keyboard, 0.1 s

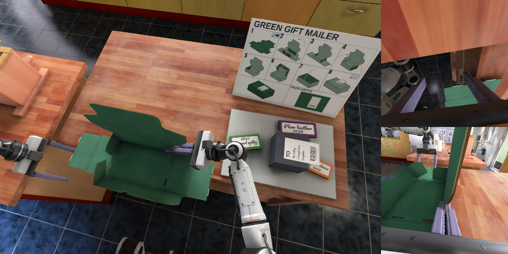R -121 731 222, -90 39 20, 23 5 97, 2. L -524 781 171, 48 88 -7, 22 -4 97, 100. Base. Camera 1614, -5 92 38, 100 5 0

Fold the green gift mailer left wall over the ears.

R> x2 L> d5 r12 s4 i2 l1 z6
